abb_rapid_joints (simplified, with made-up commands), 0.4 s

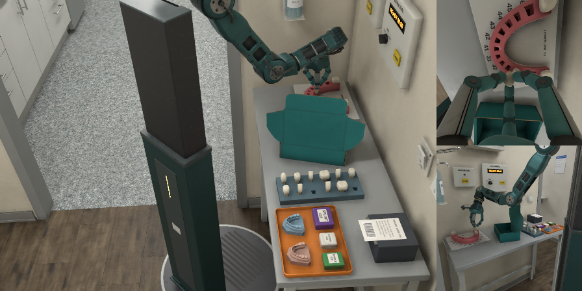R joints 16 27 77 44 -111 74, 535 -42 129, 15 6 -99, 18 -98 -3, 14, tips 0 -15 152, 13 8 152, -13 8 152. Torso joints 818. Base. Camera -745 -1003 1135, 48 60 -63, 74 -67 -7
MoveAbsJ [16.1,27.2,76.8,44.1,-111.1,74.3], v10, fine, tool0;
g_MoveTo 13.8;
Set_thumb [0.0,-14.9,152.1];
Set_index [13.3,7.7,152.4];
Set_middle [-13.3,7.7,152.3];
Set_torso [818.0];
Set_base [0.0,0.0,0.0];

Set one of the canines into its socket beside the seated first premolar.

MoveAbsJ [16.2,27.1,75.7,44.0,-110.0,73.4], v20, fine, tool0;
g_MoveTo 0.0;
Set_thumb [0.0,0.1,144.3];
Set_index [-8.7,-2.3,138.4];
Set_middle [8.7,-1.3,138.3];
Set_base [-0.3,0.0,0.0];
